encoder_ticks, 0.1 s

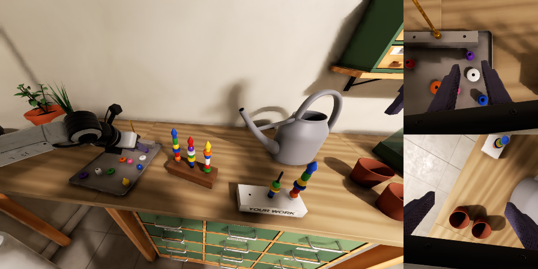R joints 155 55 -125 84 -58 115 -85, 392 -387 327, 0 0 -100, 94 34 0, 128. L joints 82 68 -81 116 -122 68 54, 556 319 71, 61 2 -79, 3 -100 0, 39. Torso joints 307. Base. Head 6 35. Camera 158 9 443, 81 9 -57, 10 -99 0
3811,2670,626,3002,1388,3352,1083,128,2976,2827,1123,3372,656,2824,2667,39,307,0,0,2048,2116,2446

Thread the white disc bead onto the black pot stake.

3811,2669,626,3001,1388,3352,1083,128,2966,2820,1119,3361,645,2814,2669,39,307,0,0,2048,2116,2446
